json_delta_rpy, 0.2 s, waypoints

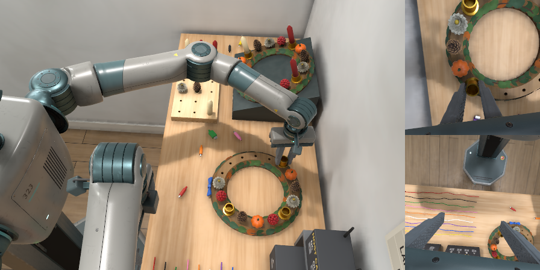R 412 -102 378, 0 0 -100, 0 100 0, 128. L 759 298 70, 0 0 -100, -98 -18 0, 29. Base. Camera 578 -341 1091, -9 57 -82, 99 14 -1

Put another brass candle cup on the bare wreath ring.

{"right": {"position": {"x": -0.1, "y": 0.0, "z": -0.1}}, "left": {"position": {"x": -0.5, "y": -0.2, "z": -5.0}, "rotation": {"roll": 0.0, "pitch": -0.1, "yaw": 0.0}, "grip": 0.00}, "base": {"forward": -0.2, "left": 0.2, "turn_left": 0.0}}
